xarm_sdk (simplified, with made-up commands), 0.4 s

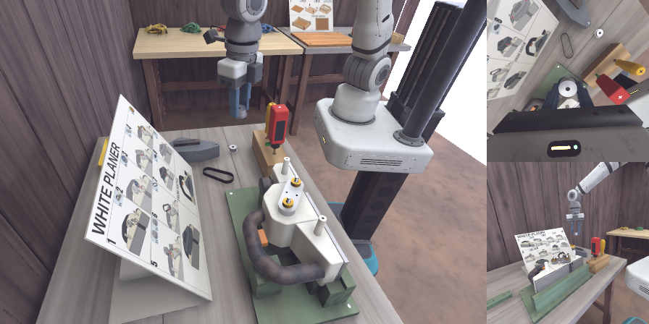R 457 292 243, 0 -1 -100, -52 -86 1, 33. Base. Camera 444 856 537, 0 -78 -63, -100 -3 4
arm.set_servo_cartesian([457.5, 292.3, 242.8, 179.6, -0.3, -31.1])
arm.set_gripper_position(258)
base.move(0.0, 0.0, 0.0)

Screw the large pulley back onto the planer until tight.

arm.set_servo_cartesian([406.4, 386.8, 242.4, 180.2, 0.3, 1.4])
arm.set_gripper_position(0)
base.move(-0.1, 0.0, 0.0)
